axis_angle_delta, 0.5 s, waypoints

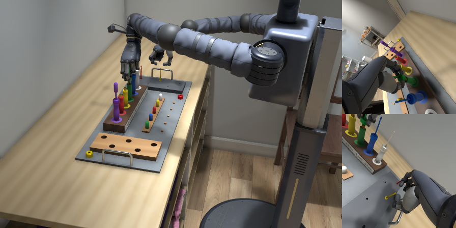R 596 -175 103, 11 6 -99, 87 47 12, 13, tips 17 27 106, 18 66 108, 6 44 74, -10 40 66, -21 39 59. L 613 99 156, -7 -2 -100, 20 -98 0, 18, tips 15 -29 124, 24 -61 125, 6 -62 125, -10 -43 56, -22 -42 51. Base. Camera -101 1437 854, 32 -81 -50, -92 -39 5

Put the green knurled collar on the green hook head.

right position: 0.0 0.0 0.0; rotation: 0.58 -0.81 0.01 0.3; gripper: 1.3; thumb: -0.1 -0.1 0.1; index: 0.0 0.0 0.0; middle: 0.0 0.0 0.0; ring: 0.0 0.0 0.0; little: -0.1 0.1 -0.1
left position: -0.2 0.0 -0.9; rotation: 0.00 -0.01 -1.00 13.8; gripper: 0.3; thumb: 0.1 -0.9 -0.2; index: -0.1 0.3 -0.1; middle: 0.0 0.6 -0.2; ring: 0.0 0.1 0.0; little: 0.1 0.1 0.1
base: 0.0 0.0 0.0
